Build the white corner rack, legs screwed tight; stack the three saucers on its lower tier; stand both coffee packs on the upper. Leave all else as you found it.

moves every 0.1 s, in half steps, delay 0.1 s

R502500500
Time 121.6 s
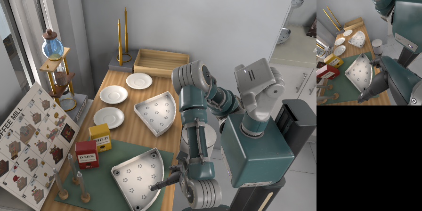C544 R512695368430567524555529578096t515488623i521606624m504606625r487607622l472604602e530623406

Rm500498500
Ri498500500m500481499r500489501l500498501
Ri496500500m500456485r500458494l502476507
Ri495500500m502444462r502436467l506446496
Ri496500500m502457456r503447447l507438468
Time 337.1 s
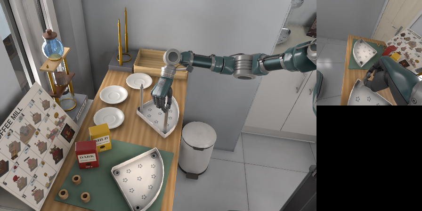C544 R519708461521596484438500422004t515532624i516559626m507543574r490541565l479539559e602667486

R504498499500532500500m500500497r500500497l501501497
R507498498502560500500i501485494m500500497l500500498
R508500500502588499500m500500497r500500497l500500498
R511500499502606500500m500500497r500500497l500500498
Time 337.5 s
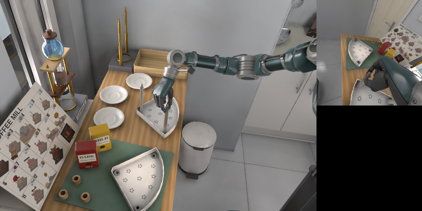C544 R519708461517596480423500436003t514534624i517559625m507543569r490541561l479540555e609669488

R511500499500610500500e576538493
R509500498500610500500t504514495m500500497r500501497l500501498e556550465
R507502496500612500500e531562436
R507502496500614498500m500500497
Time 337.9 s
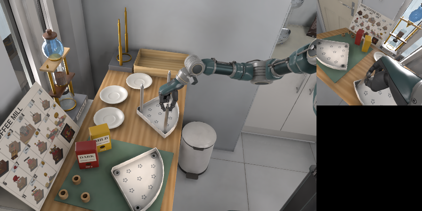C544 R520708461497597474401500514003t514534624i516559625m507544566r491541558l479540553e626680484

R508502494500616498500m500501498r499501499l500501499
R508502494502616499500
R506502491502616499500
R507504489501614496500m500501499r500501499l500501499
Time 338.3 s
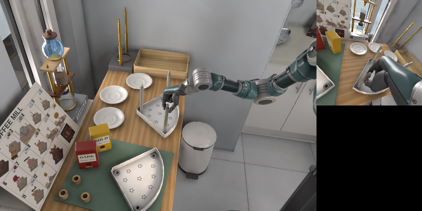C544 R520707461479596484440500580003t515534624i516559625m507544563r490542557l478541551e621690462

R505504489501614496500
R505504489501614496500e408484398
R503502486501616496500e402468407
R501502490501616496500e397452387
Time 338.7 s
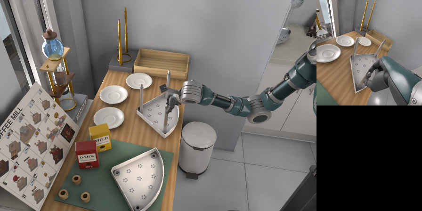C544 R520707461473596503515501599004t516533624i516558625m507545563r490543556l478542551e604689441

R498502491499616496500e391432359
R499502487499606496500e393412368
R499504487501590496500e404404407
R499504489501564496500e428418451
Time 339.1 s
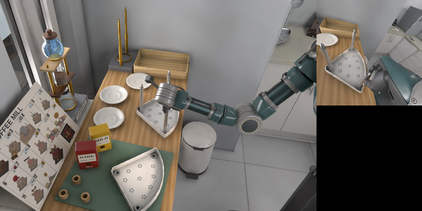C544 R520707461482596519575501566004t515533624i516558625m507545562r490543556l478542551e589679421

R501502490499534498500
hold
hold
Ri502487495
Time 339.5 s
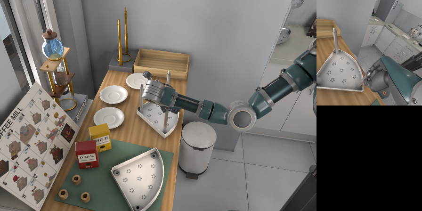C544 R520707461489597524591500541004t516533624i516558625m507545562r490543556l478542551e580668415

Rt501511498i501494499m499499503
Rt500495502i500512503m499497519r500495509l501498502
Rt499476503i502533503m497517551r499499539l504493522
Rt498462501i504541500m497552559r495534564l501507548
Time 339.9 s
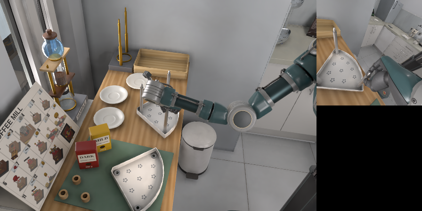C544 R520707461489597524591500541006t516531625i516563627m506542573r490539560l479541552e580668414

Rt499463498i502529498m497559543r496561557l495544554
R501498496i504518496m500543514r498565528l490565533
Rt500488496i502509497m501517500l494553507
Rt500494498m501510499r501516498l497528494
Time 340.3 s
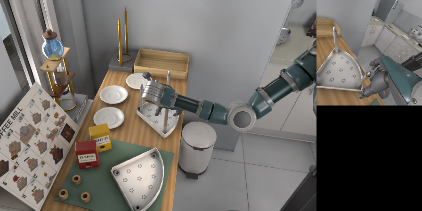C544 R520708461490597523591500541093t515492624i520601625m504598626r487597624l474586609e580668414

Ri501503499r501506499l499511495
Rl499506497
R502498499l500503498
hold
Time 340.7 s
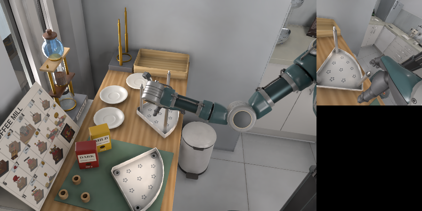C544 R519708460489597523591500541096t515488623i521606624m504606625r488606622l472603603e580668414

hold
Rl500499501
hold
Rl500499501
Rl500501500
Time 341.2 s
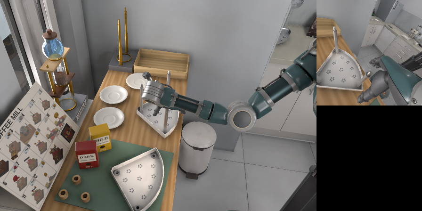C544 R519708461489597523591500541096t515488623i521606624m504606625r488607622l472604603e580668414

hold
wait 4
R504500499503486505500t500509502i500491502m500496500r500496500l500496502
R504500501505472512500t500515502i500486502m500491500r500491500l500492504e539540502
R508500500505462514500t500516501i500485501m500488500r500489500l500490505e556558514
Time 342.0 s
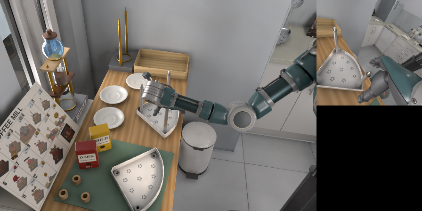C544 R519708461486596523588501547096t515492624i521601625m504604625r488604622l472600605e584672414

R508498502506460516500t500512500i500489500m500488500r500489500l500489503e561562530
R506500501506458516500t500510500i500490500m500488500r500489500l500488502e563560537
R504500501506456516500t500512500i500489500m500488500r500489500l500489501e564554549
R504500501504456516500t500513500i500489500m500488500r500489500l500488500e563548559
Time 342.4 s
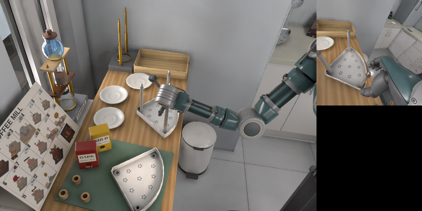C544 R520708461470593521571508570064t515508625i521586626m504589625r488590622l473585609e597684421

R504500501504458517500t500511500i500489500m500488500r500489500l500489500e563542570
R505502503504458517500t500509500i500489500m500488500r500488500l500496500e563536570
R505502503506456516500t500502500i500494500m500490500r500488500l500496500
R503502503506456516500t500503500i500496500m500495500r500495500
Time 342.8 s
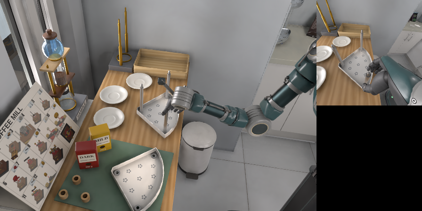C544 R520708461454588512545512588037t515521625i521572626m504574625r488576622l472574609e610692434

R504500501506458518500t500500499i500498500m500500499r500496500e562520557
R503498503504458517500t500506499i500496499m500500499e561512586
R503500505504456516500t500502500i500500499m500498500e559504591
R503500505504456516500t500503499i500498499m500499500
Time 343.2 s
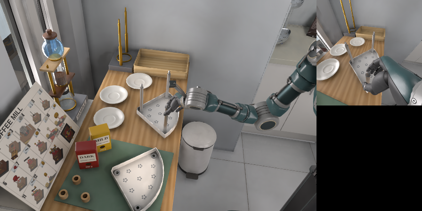C544 R519708461444583501519512597033t515523624i521569626m504572625r488571622l472572609e619695444

R501500502506456518500t501508498i500496499m500497500
R501500502506458518500t501513497i500493499m500497499e558494562
R503500503506458516500t501511498
R503500505504458516500t499493502i500505501m500501501
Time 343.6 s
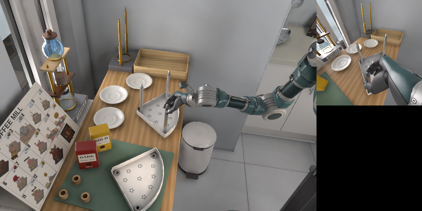C544 R519708461437577485488509599021t516531622i521564624m504569625r488570622l472572609e631694457

R502500507504458517500t499489502
R500500506504458517500t498488502
R501498504504464516500t499495501
R500498502504478509500t500501500e518476544
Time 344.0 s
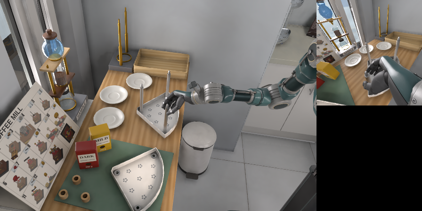C544 R519709461436570468458503591031t515523624i521569625m504569626r488570622l472572609e641690470

hold
hold
R502498499500500500500
R502498499
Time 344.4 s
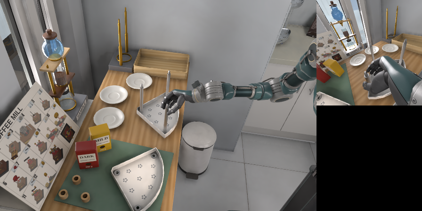C544 R519709461437568463449500586030t515524624i521569625m504570626r488570622l472572609e643687475

hold
R503500497t500505500i500496500m500494500r499494500l500495500
R505500497
Ri500496500m500494500r500494500l500495500
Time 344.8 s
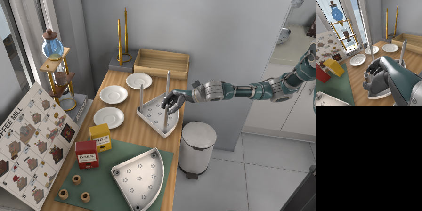C544 R519709461437568463449500586026t515526624i521568625m504567626r487568622l472570609e643687475

R505498497t500504500i500495500m500494500r500494500l500495500
Rt500504500m500494500r500494500l500495500
Rt500504500i500495500m500494500r500494500l500495500
Rt500499500i500495500m500494500r500494499l500495500
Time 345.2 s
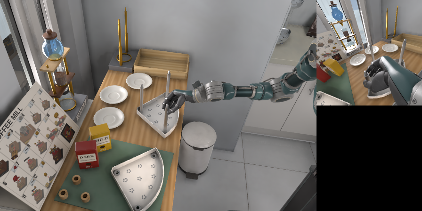C544 R520709461437568463449500586016t515530625i521562625m504559626r487560622l472563609e644687475

Ri500495500m500494500r500494499l500495500
Ri500495500m500499499r500494500l500495500
Ri500495500r500495500l500494500
Ri500495500l501495500
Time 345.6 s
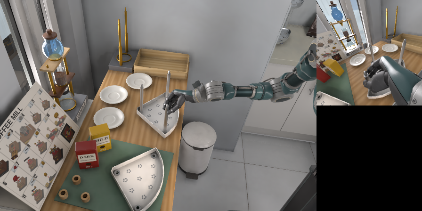C544 R520709461437568463449500586013t515528625i521557626m504556626r487554621l472558609e644687475

Rt500510498i500496498m500496499r500498500l501496500
R503498497500508500500t502524492i499489495m500491497
R503500495500520500500t504535485i498482491m500488495
R504500493500538500500t504535484i498481491l500499500
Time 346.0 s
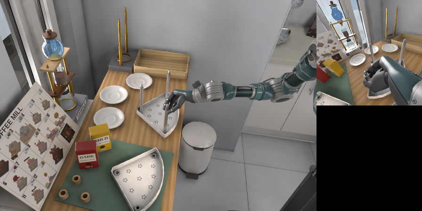C544 R520709461437568464451500587010t515531624i521556625m504556626r487551622l473553609e643688474

R506502491500554500500t503531487i500482492r500499500l500498500
R504504493500564498500t504534485i501480491m502488495e461538385
R501506494500568498500t504537482i496479490m502486494e444520420
R499508496500564500500t505538481i495478489m502485493e433504462
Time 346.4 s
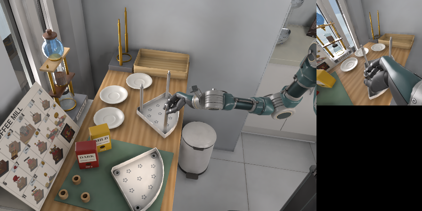C544 R520709461428568486482500598007t515533624i524555625m503556626r487550622l473551609e639695455

R498508500500556500500e435494488
R498510501500548500500e437490494
R496510501500544498500e438490492
R496510501500542498500e441490481
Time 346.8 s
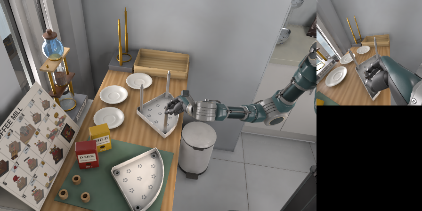C544 R520709461428568515521500598007t514533624i522555625m503556626r487549622l473551609e627695449

R496510501500542498500e445492465
R496510501500542498500e447490456
R496510501500542498500m502484492e447488456
R496512501500542498500
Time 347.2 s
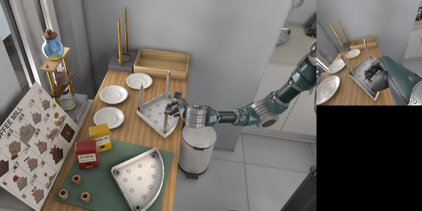C544 R520709461437568537550500587007t513534623i522555625m502557626r487549622l473551609e613693441

R498510501500542500500m503483491
R498510500500542500500
R498510500500540500500t509537481m505482490e443472471
R499510498499532498500i498482491e454474486
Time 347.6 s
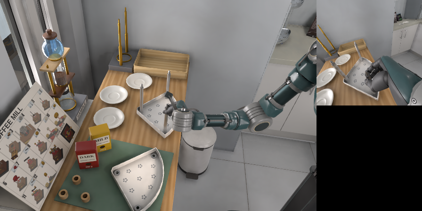C544 R519709462448568551570500571006t513533624i521553625m500557625r487549622l473551609e605690434

R500508500498518500500
R502506500r501494497
hold
hold
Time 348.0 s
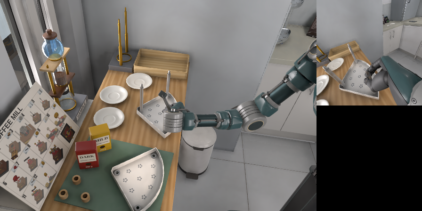C544 R519709462456569558580500560005t516534623i521551624m508557626r487550622l473551609e599686432

R501504496500510500500e485490500
R499504496500520500500i499485493e472482489
R497504495500524500500e466478471
R498504493500522502500e471478462
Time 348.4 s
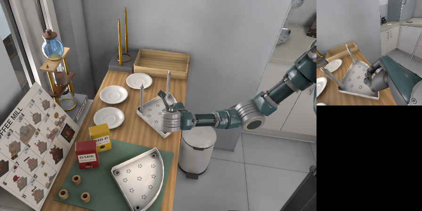C544 R519709462462569562585499553004t518535623i518551624m507556625r487549621l473551609e595684430

R500504494501514502500
Rt502536481i503487493r502495498
hold
hold
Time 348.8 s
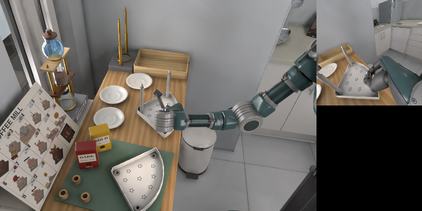C544 R519709462468569565589498546003t518535623i517550624m507555625r486549621l473551609e592682427

Rt501535482m498483491
R499504496501500504500
R500498498500500500500
hold
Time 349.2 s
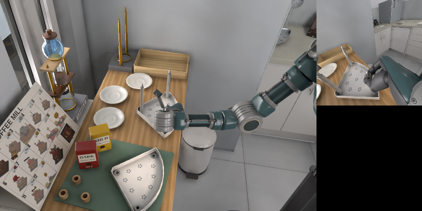C544 R519709462468569565589498546003t518535623i518551623m505556625r487549621l473551609e592681427

hold
R503500497t500534483m501482490r502493497
hold
R502498499500500500500
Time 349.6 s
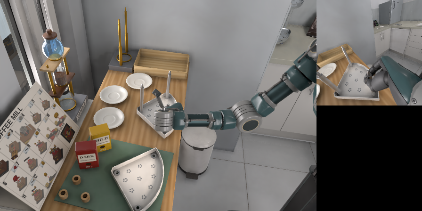C544 R519709462469570565589497546003t517535623i517551623m503555625r487550621l473551609e592682427

hold
hold
R501500496
Rt500534483i502487494r503492496
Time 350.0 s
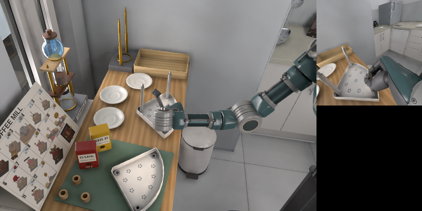C544 R519709462470570565589496545002t516536623i517550623m502555625r487550621l473551609e592681427

R501500496501498504500t499521492i502491497m502489495r502495498
R499504496500494508500t500504499i501499499m501498499r500499500e508508510
R499506496500492508500t500499500i500501500m500501500r499500500l500501500
R503508495500490506500i499502500m500502500r499501500l500502500e516512519
R503504495500488502500t499499500i499502500m500502500r500502499l500503500e514510518
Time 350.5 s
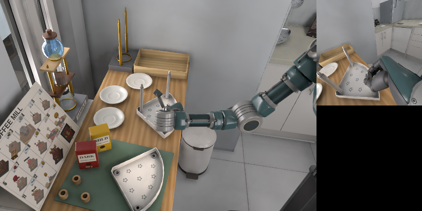C544 R519709462465569564587499549006t517533624i517552624m502557626r487551622l473551609e594683428

R505500497500488502500t499499499i499502499m500502499r500503500l500504500
R505492495500490502500t498494500i500509500m500509499r500511500l500510500
R506480493500490500500t498487500i500517501m501514500r500516500l499518500
R509468490500488500500t498481500i503524501m501515500r500520500l499519501
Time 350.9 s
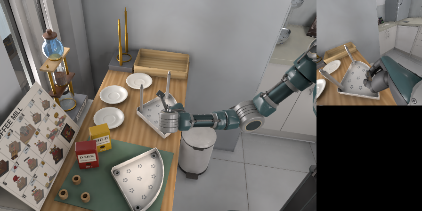C544 R519709461460568561584500554013t516530623i516556623m502560625r487555622l473556609e597685430

R509456490500484500500t499488500i503516501m502511500r501514500l500513500e519512497
R512448486500480500500t500496501i504507501r501510500l501510499e524514494
R512442485500476500500
R510448486502476500500i501498500
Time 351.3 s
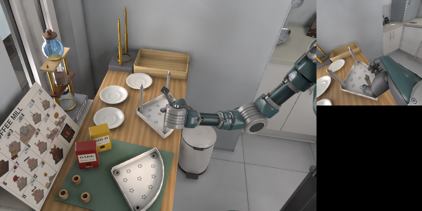C544 R520701459454569557578500563047t515515624i520578625m504576625r487574622l472575610e601687430

R506470491t500502500
Rt500501500i500499500
R500500498500500500500
hold
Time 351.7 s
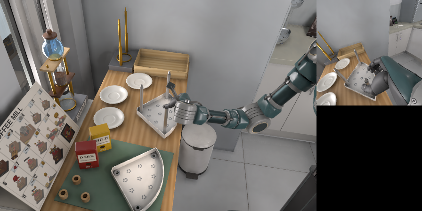C544 R521694457449568552571499571044t515517625i521576625m504576625r488577622l473579609e603689432

R502498499500498500500t500502500i500498500m500499500r500498500l500497500
R504500501500484502500t500503500i500499500m500500501r500496500l500496500
R503500505500468502500t501515498i500493499m500497500
R504502509500454500500t500503500i500497500m500497500
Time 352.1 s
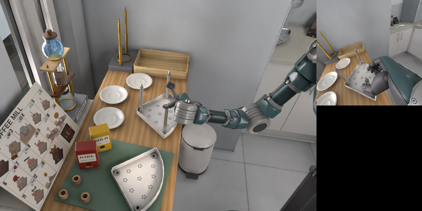C544 R521695457445569548565500576041t515519625i521575625m504576625r488574622l473576609e607691435

R501502511500446500500t501510498i500494499m500496499
R501502511500442500500t500495500i500501500m500498500e565516570
R500502508500442502500t500496500e563510576
R500500508501442502500e562502580
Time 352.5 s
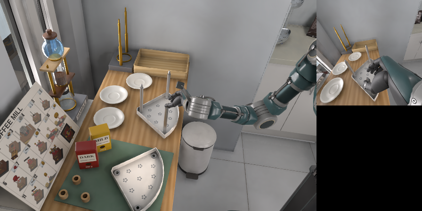C544 R521695459432569524533500594030t516526623i521570625m504572625r488573621l473575609e620694448

R499502510501444502500e560494581
R499500512500444500500
R497502512500442500500
R496504509500442500500
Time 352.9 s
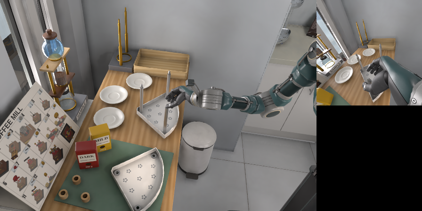C544 R520696460427569499499500600035t515522624i521572625m504572625r488573621l473575609e629693460

R496512509500444502500e546460594
R499528506500460502500e536466569
R501544504500478500500
R502552499500492500500
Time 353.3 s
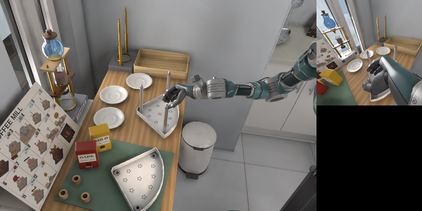C544 R519700461433568472462500592035t515522624i521572625m504572625r488573621l473575609e639686477

R500550498
R502536499
hold
hold
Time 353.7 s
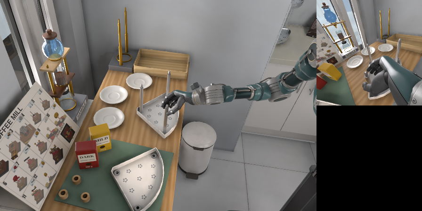C544 R519709461433568471460500592035t515522624i521572625m504572625r488573621l473575609e641687475

hold
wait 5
R505498497t500503500i500497500m500496500r500496500l500495500
R507498496t500504500m500495500r500495500
R507498496i500496500m500495500r500495500l500495500
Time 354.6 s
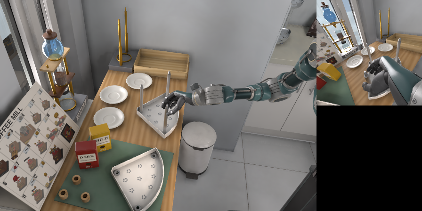C544 R519709461433568471460500592033t515523624i521570625m504571625r488571622l473573609e641687475

R505498497t500503500i500497500m500495500r500495500l500495500
Rt500503500i500496500m500495500r500495500l500495500
Rm500495500r500495500l500495500
Rt500503500i500496500m500495500r500495500l500495500
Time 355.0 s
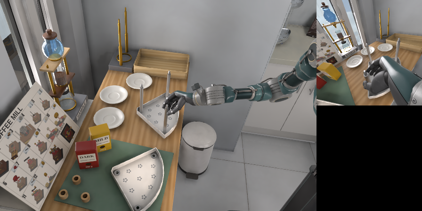C544 R520709460433568471460500592025t515526624i521567625m504565625r488565622l472567609e641687475

Rt500503500i500497500m500495500r500495500l500496500
Rt500503500i500497500m500495500r500495500l500496500
Rt499504500i500496500m500495500r500495500l500496500
Rm500495500r500495500l500496500
